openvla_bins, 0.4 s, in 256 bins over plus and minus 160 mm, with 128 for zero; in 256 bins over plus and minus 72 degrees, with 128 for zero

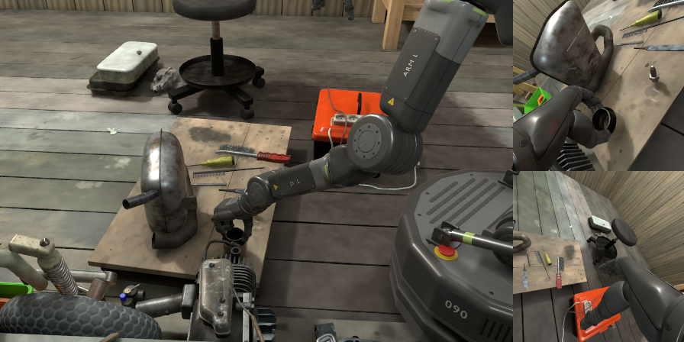R 197 -414 1215, 0 82 58, -65 -44 62, 96, tips 15 -12 123, 21 106 124, 4 106 125, -13 107 122, -28 104 102. L -55 156 1177, 0 82 58, 84 31 -44, 41, tips 15 -17 124, 24 -73 125, 6 -73 125, -10 -42 56, -22 -42 51. Camera 965, 0 -82 -58

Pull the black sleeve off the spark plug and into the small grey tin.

128 128 128 128 128 128 255 128 128 128 128 128 128 128 128 128 128 128 128 128 128 128 128 128 128 128 128 128 120 127 139 130 129 121 129 128 121 129 128 128 128 128 128 128
